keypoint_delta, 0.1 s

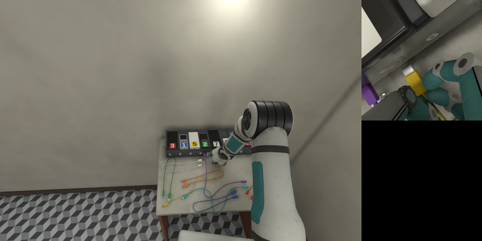R 221 889 595, -7 90 43, 1 43 -90, 20, tips 0 28 100, 14 -5 133, 9 10 132, -9 10 132, -15 -5 133. Base. Camera 922, 0 69 73, 100 0 0

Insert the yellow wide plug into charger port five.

R498502501503506489503494516t500500500i495502497m496497497r505497496l506502496
